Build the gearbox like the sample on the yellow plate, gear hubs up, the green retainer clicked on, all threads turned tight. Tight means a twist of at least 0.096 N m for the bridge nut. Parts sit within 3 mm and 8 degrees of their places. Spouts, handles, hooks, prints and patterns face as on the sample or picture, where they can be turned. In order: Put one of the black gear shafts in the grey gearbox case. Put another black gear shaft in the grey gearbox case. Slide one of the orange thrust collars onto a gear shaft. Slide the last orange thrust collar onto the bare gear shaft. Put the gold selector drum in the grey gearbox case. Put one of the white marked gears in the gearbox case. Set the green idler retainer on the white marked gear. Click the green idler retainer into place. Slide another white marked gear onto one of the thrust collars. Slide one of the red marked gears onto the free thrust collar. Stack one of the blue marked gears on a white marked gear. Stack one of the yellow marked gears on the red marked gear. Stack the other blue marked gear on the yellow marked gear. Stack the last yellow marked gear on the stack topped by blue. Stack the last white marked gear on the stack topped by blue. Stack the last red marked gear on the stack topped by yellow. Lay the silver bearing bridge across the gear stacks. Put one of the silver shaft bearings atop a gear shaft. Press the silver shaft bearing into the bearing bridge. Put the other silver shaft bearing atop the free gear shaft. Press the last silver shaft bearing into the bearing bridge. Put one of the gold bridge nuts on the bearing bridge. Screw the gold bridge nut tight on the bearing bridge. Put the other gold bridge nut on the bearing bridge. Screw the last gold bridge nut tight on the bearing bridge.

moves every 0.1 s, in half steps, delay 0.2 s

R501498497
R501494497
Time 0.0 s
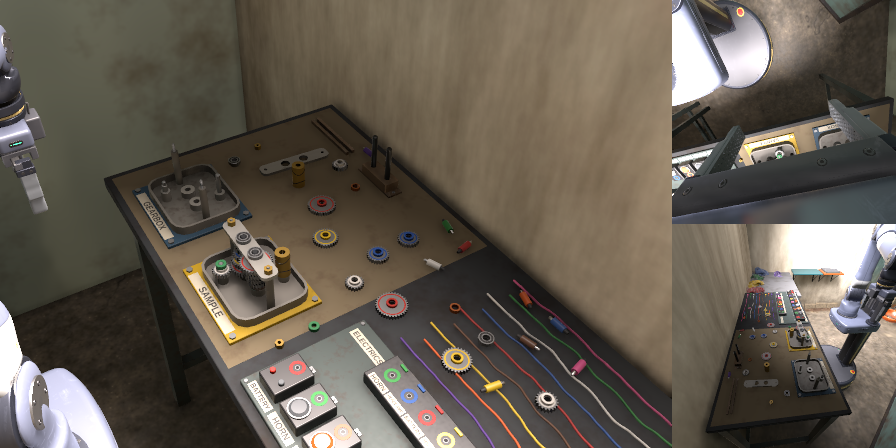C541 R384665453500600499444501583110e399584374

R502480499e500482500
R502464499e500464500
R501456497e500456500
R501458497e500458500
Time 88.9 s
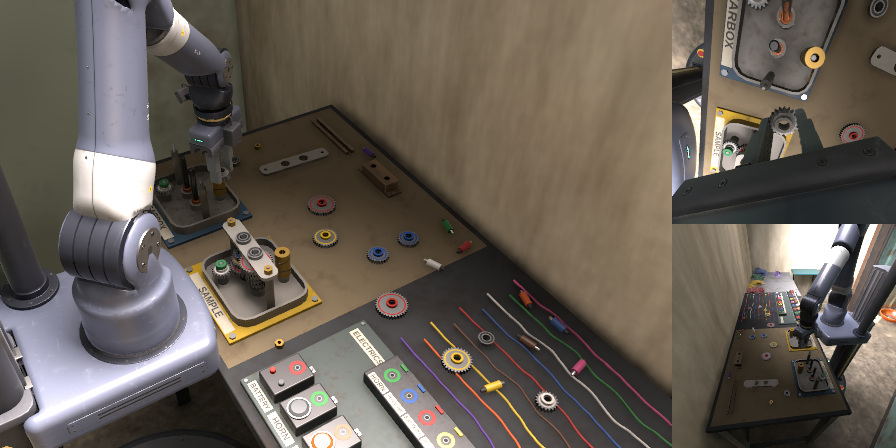C541 R442700513500600500538500593031e431579458

R454504529
R471514518
R486520508
R496514502
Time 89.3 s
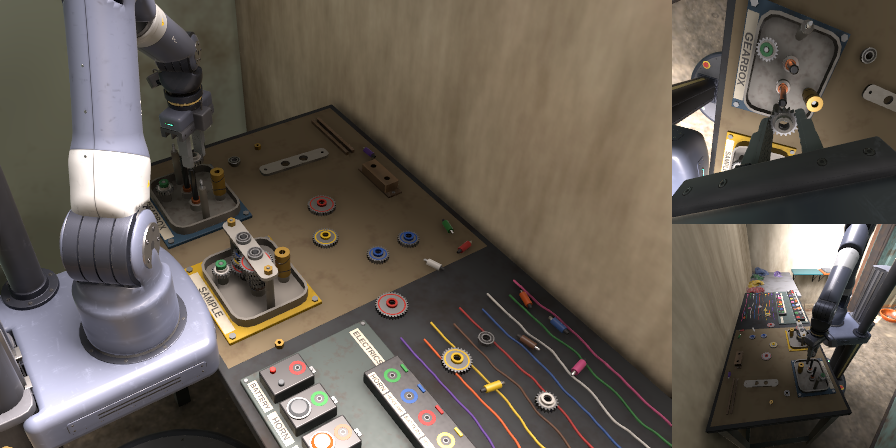C541 R430700521500600500538500593031e427581463

hold
hold
hold
hold
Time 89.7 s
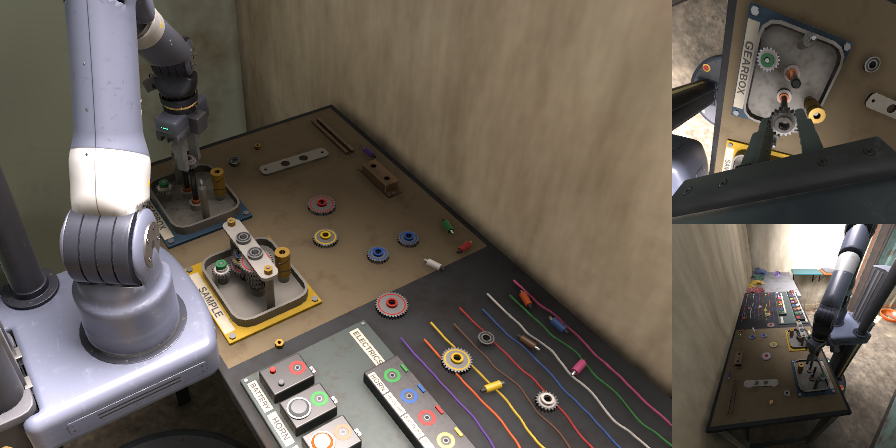C541 R429703522500600500538500593031e427582465

hold
hold
R504498498
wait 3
R499504498
R498512496
R501516497
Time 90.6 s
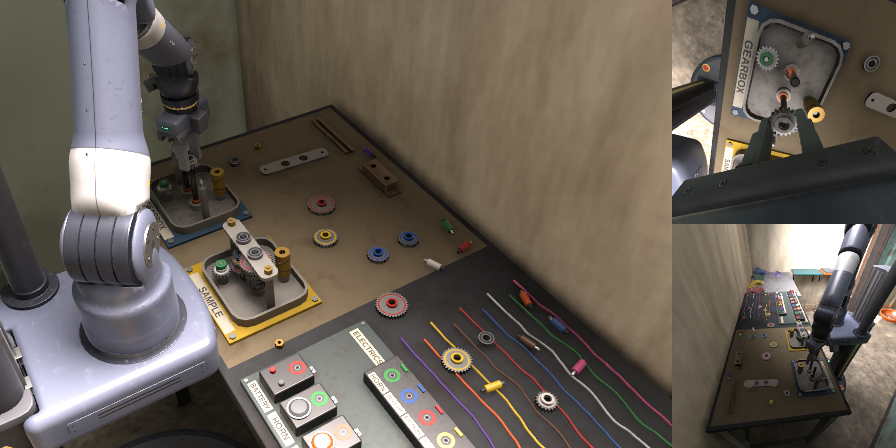C541 R430703522500600500538500593031e427582465

R501518497
R501530497
R501542497
R501554497
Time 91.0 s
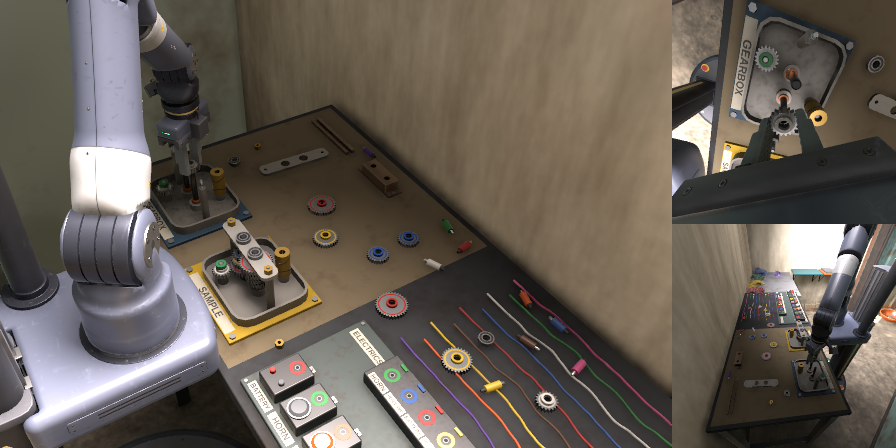C541 R430707522500600500538500593031e427584468

R501558497
R501554497
R501544497500502500500
R501530497
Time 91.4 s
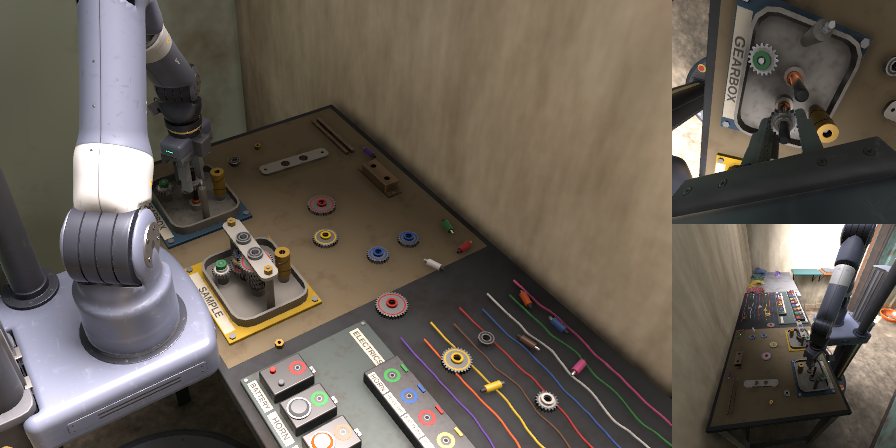C541 R430717522500600500538500593031e428588475

R499516498500500500500
R500506500
hold
hold
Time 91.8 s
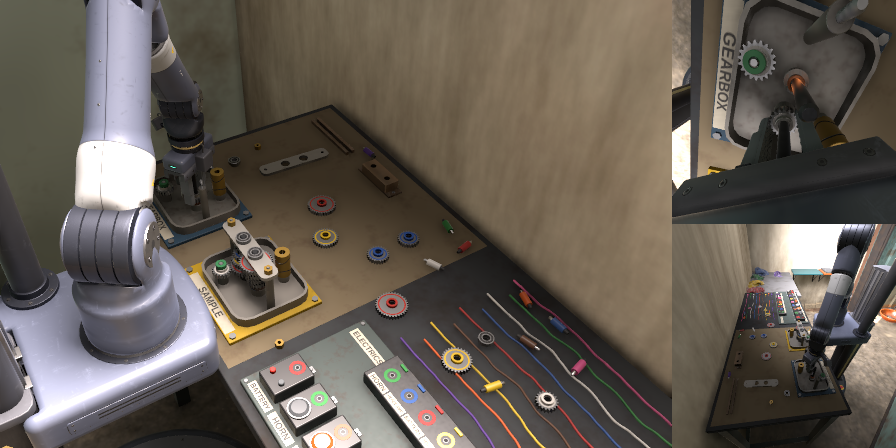C541 R430724522500600499538500592031e428592480

R501502497500500500510
R501502497500500500508
hold
hold
hold
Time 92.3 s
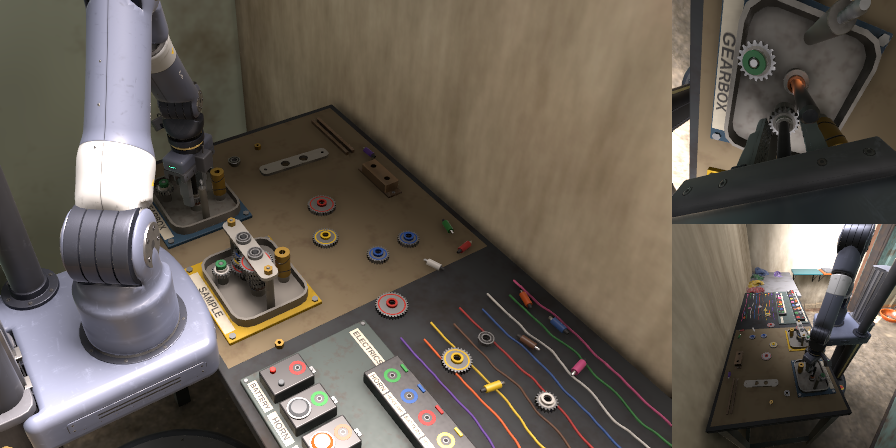C541 R430725522500600499538501592039e428593481

hold
R499486498
R499468498
R501442497
R501420497
R502406499
